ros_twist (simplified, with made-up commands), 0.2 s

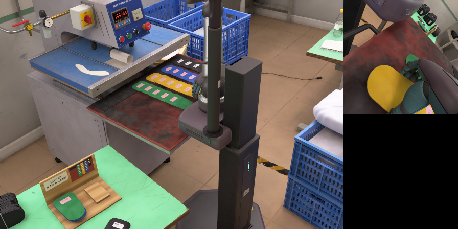R 271 -183 158, 7 2 -100, -14 99 1, 89, tips 15 -10 123, 21 93 125, 4 94 125, -13 92 122, -28 89 109. Base. Camera -865 1188 1296, 58 -57 -58, -72 -69 -5

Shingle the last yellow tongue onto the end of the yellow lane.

twist: {linear: {x: 0.000, y: 0.000, z: 0.000}, angular: {x: 0.00, y: 0.00, z: 0.00}}
gripper: {position: 0.074}
thumb: {thumb_x: 0.000, thumb_y: -0.016, thumb_z: -0.002}
index: {index_x: 0.000, index_y: 0.007, index_z: -0.003}
middle: {middle_x: 0.000, middle_y: 0.009, middle_z: 0.000}
ring: {ring_x: 0.000, ring_y: 0.000, ring_z: 0.000}
little: {little_x: 0.000, little_y: 0.000, little_z: 0.000}
cmd_vel: {linear: {x: 0.000, y: 0.000}, angular: {z: 0.00}}
